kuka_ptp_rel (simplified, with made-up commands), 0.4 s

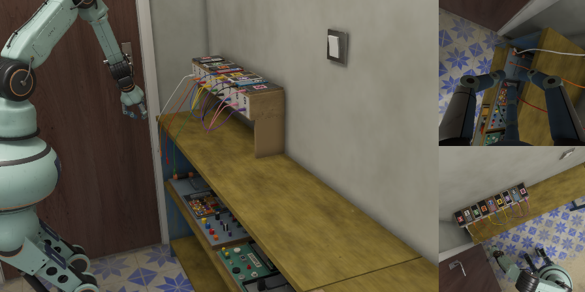R joints -34 41 107 -50 -2 96, 449 357 825, 31 33 -89, 94 -27 23, 25, tips 0 -20 147, 18 10 147, -17 10 147. Torso joints 277. Base. Camera -34 -1595 1460, 37 85 -37, 91 -41 -5

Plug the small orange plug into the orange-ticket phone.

PTP_REL {A1 -6.06, A2 6.60, A3 -8.28, A4 -21.00, A5 15.80, A6 18.86}
GRIP(24.8)
